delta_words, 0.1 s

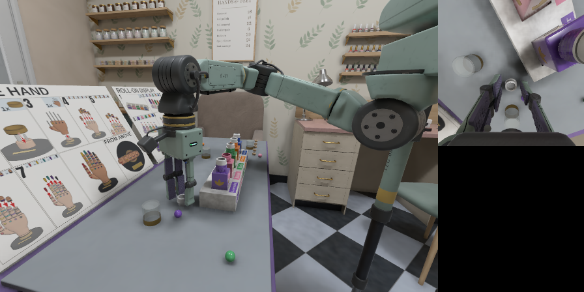R -79 223 387, 0 100 0, 73 0 -68, 37. Base. Camera 263, 0 28 96, 100 -1 0

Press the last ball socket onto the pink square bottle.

R right 0 close 37 B500500500
